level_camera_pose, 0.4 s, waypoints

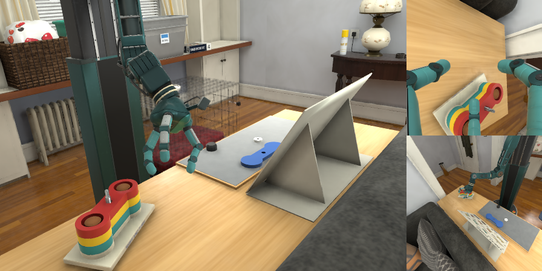R -89 324 633, -3 66 -75, -89 -36 -28, 79, tips 0 -48 152, 41 24 152, -42 24 152. Base. Camera 490, -2 38 92, 100 5 0
R478581408497566425411464472079t500500500i500500500m500500500 B500500500

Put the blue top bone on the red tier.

R509586436505568426407476471080m499500500
